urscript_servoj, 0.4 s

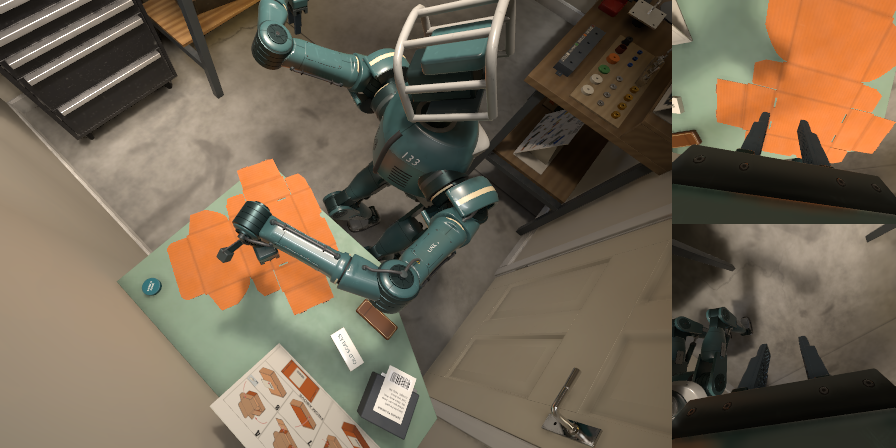R joints 112 13 72 108 66 94 54, 164 -571 202, 0 0 -100, 0 -100 0, 41. L joints 111 20 -101 75 110 -91 53, 525 86 170, 0 0 -100, 0 -100 0, 40. Torso joints 286. Base. Camera 517 336 981, -22 -27 -94, -90 43 8
servoj([1.9593, 0.2293, 1.2627, 1.8889, 1.1442, 1.6459, 0.9479]) # right
rq_move(160) # right
servoj([1.9328, 0.3474, -1.7653, 1.3058, 1.9161, -1.5930, 0.9280]) # left
rq_move(162) # left
set_torso([0.286])
set_base([0.000, 0.000, 0.0000])

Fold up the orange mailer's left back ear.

servoj([1.9586, 0.2288, 1.2632, 1.8899, 1.1447, 1.6454, 0.9478]) # right
rq_move(254) # right
servoj([1.8667, 0.4744, -1.8230, 1.3033, 1.8540, -1.5258, 0.7974]) # left
rq_move(254) # left
